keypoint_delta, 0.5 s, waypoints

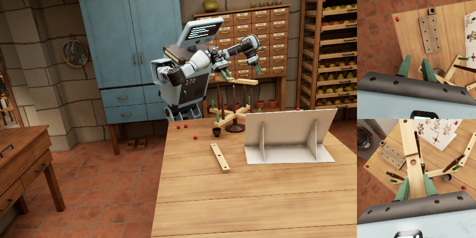R 278 434 1741, 43 79 -44, -70 -1 -71, 35. L 509 444 1844, 37 91 -19, -45 -1 -90, 30. Base. Camera 1567, -4 36 93, 99 11 0

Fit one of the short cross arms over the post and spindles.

R485514482475499474524500524 L500500500 B500500500
